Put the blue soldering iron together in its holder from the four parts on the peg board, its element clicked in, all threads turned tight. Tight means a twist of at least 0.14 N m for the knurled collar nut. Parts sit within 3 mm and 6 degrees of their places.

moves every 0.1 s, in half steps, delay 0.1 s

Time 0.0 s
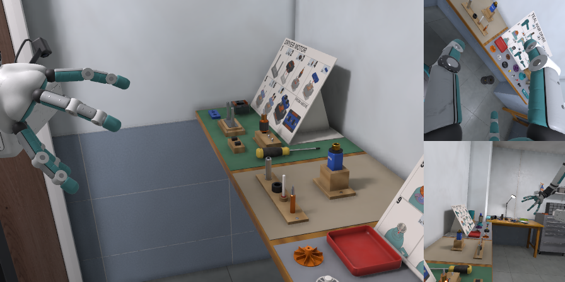C523 R451556397574564520523503403158t500410647i585472647m553573647r447573647l415472647e380442450

hold
B504501500
B513505500
B526510500
B537515500
B543517500
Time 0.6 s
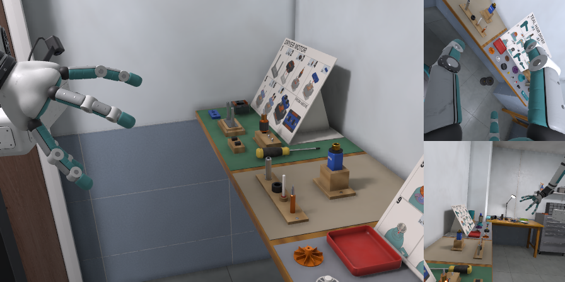C523 R456555398575564520523503403158t500410647i585472647m553573647r447573647l415472647e386442452

B545518501
B543517501
B536514500
B526510500
B514505500
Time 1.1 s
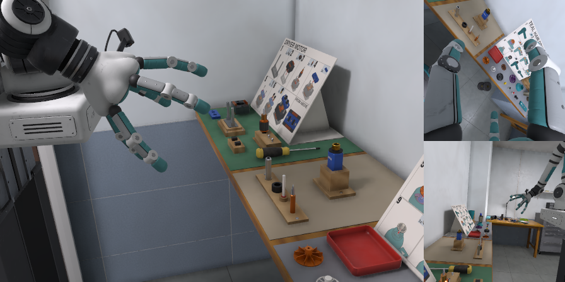C523 R481556410574564520523503403158t500410647i585472647m553573647r447573647l415472647e409442463

hold
hold
hold
hold
hold
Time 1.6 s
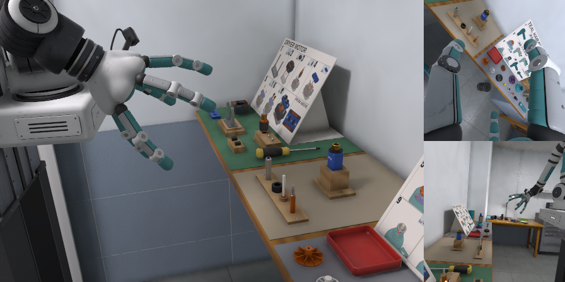C523 R483556411574564520523503403158t500410647i585472647m553573647r447573647l415472647e412442464

hold
hold
hold
R503506505498496504500t500502500i498501500m499499500r501499500l502501500
R507514510496488508500t500505500i495502500m497496500r503496500l505502500
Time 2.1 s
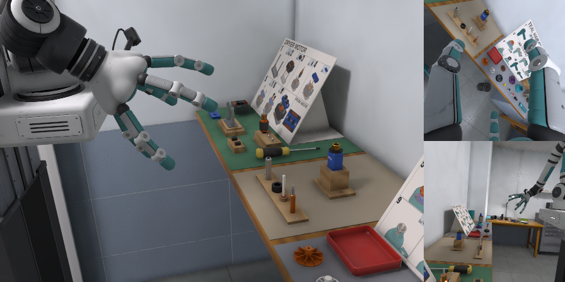C523 R483556411574564520524503403158t500410647i585472647m553573647r447573647l415472647e412442464

R514524517493480512500t500508500i492503500m495493500r505493500l508503500
R518534524491474516500t500510500i491503500m494492500r506492500l509503500
R521536524489472517500t500510500i490503500m494491500r506491500l510503500
R520536523487470516500t500508500i490503500m494491500r506491500l510503500
R520536523486470514500t500506500i490503500m494491500r506491500l510503500
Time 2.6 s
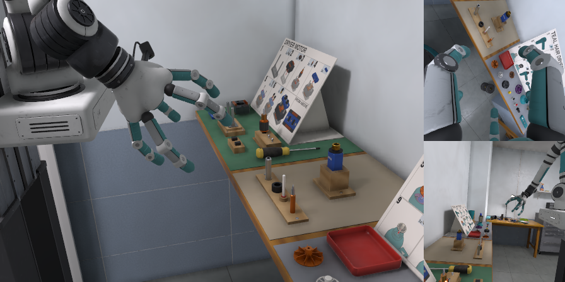C523 R487564417559575529544500410137t500423647i573476647m545562647r455562647l427476647e415442459

R520534523486470514500t500505500i490503500m494491500r506491500l510503500
R519532521484470513500t500506500i490503500m493491500r507491500l510503500
R521530520483468511500t500507500i490503500m493491500r507491500l510503500
R523530521483468511500t500508500i489503500m493491500r507491500l511503500
R525528519482470509500t500508500i489504500m493491500r507491500l511504500
